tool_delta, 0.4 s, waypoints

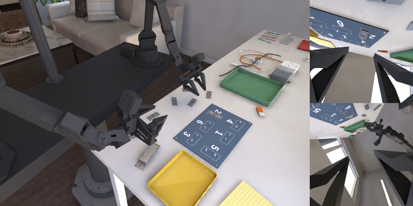R 14 407 452, 72 13 69, -68 -8 73, 52. L 208 513 713, 58 60 -55, 68 1 73, 52. Camera 613, 0 63 77, 100 -1 0

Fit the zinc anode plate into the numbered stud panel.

done
